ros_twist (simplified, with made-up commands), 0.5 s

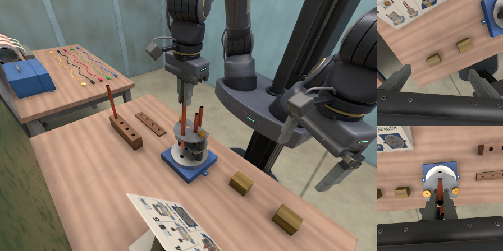R 474 35 292, 0 0 -100, 21 -98 0, 12. L 365 324 282, 0 0 -100, -34 -94 0, 110. Base. Camera 694 397 552, -43 -64 -64, -86 52 5

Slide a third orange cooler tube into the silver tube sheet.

right_twist: {linear: {x: 0.001, y: -0.001, z: -0.110}, angular: {x: 0.00, y: 0.00, z: 0.00}}
right_gripper: {position: 0.000}
left_twist: {linear: {x: 0.000, y: 0.000, z: 0.000}, angular: {x: 0.00, y: 0.00, z: 0.00}}
left_gripper: {position: 0.110}
cmd_vel: {linear: {x: 0.000, y: 0.000}, angular: {z: 0.000}}
